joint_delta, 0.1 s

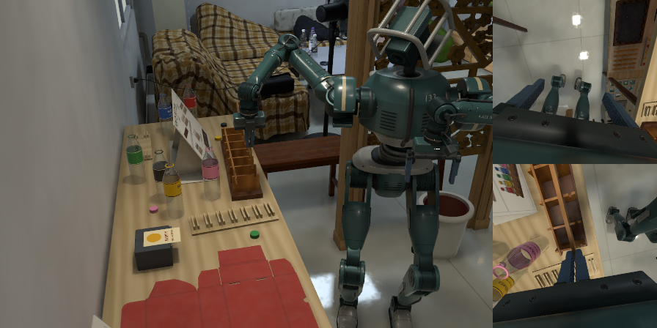R joints 56 144 -72 124 -72 77 145, 103 -545 212, -8 -3 -100, -28 96 -1, 5. L joints 105 20 -86 97 105 -97 79, 413 25 274, 0 0 -100, 0 -100 0, 110. Torso joints 365. Base. Camera 1622 -288 971, -86 -16 -48, -15 99 -4

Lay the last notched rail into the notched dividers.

R507482427533442442535495 L500500499500499501500500 B500500500
